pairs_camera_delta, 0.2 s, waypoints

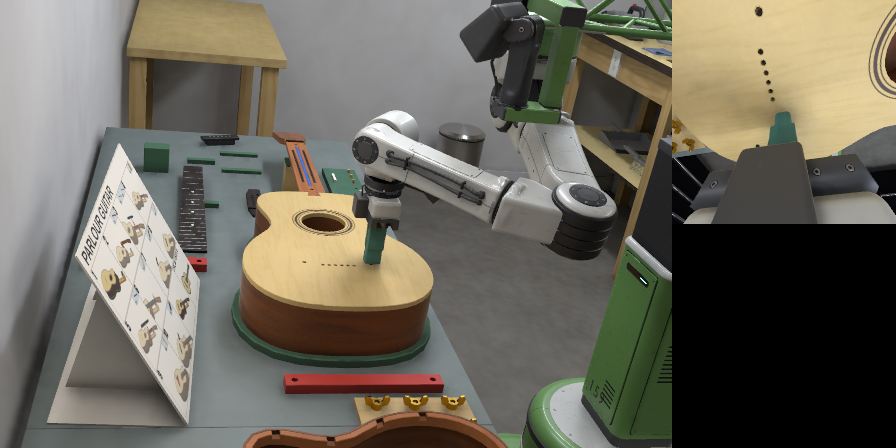R 64 56 1445, -12 90 41, -16 -43 89, 0. Base. Camera 1624, 12 -90 -41

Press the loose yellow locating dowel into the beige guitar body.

position x=-1 y=+9 z=+5 rotation rx=+0.0 ry=+0.2 rz=-0.3 | base forward=+0 left=+0 turn_left=+0.0
